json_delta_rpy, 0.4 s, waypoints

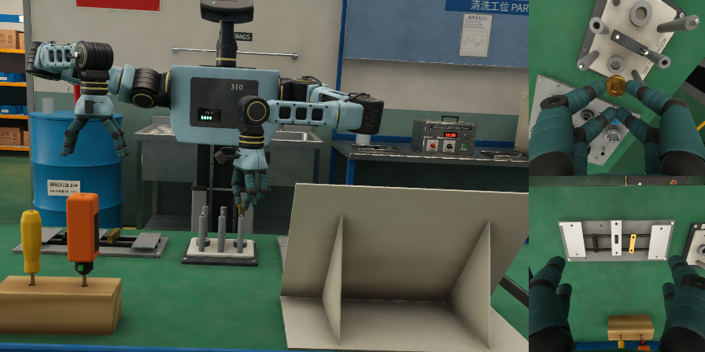R 392 -291 226, 0 0 -100, 0 100 0, 112, tips 19 -66 131, 19 66 131, -19 66 131, -19 -66 131. L 417 80 121, 0 0 -100, -90 -43 0, 19, tips 19 16 131, 19 -18 131, -19 -7 130, -19 5 130. Base. Camera 1563 62 415, -98 4 -19, 4 100 5

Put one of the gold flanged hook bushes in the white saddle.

{"right": {"thumb": {"thumb_x": 0.0, "thumb_y": 0.1, "thumb_z": 0.0}, "index": {"index_x": 0.0, "index_y": -0.1, "index_z": 0.0}, "middle": {"middle_x": 0.0, "middle_y": -0.1, "middle_z": 0.0}, "ring": {"ring_x": 0.0, "ring_y": 0.1, "ring_z": 0.0}}, "left": {"position": {"x": 0.3, "y": -0.1, "z": -57.1}, "rotation": {"roll": -0.1, "pitch": -0.1, "yaw": 0.0}, "grip": 0.04, "thumb": {"thumb_x": 0.0, "thumb_y": -7.9, "thumb_z": -2.6}, "index": {"index_x": 0.0, "index_y": 14.1, "index_z": -5.4}, "middle": {"middle_x": 0.0, "middle_y": 10.9, "middle_z": -5.5}, "ring": {"ring_x": 0.0, "ring_y": -10.9, "ring_z": -5.6}}, "base": {"forward": -0.1, "left": -0.1, "turn_left": 0.0}}
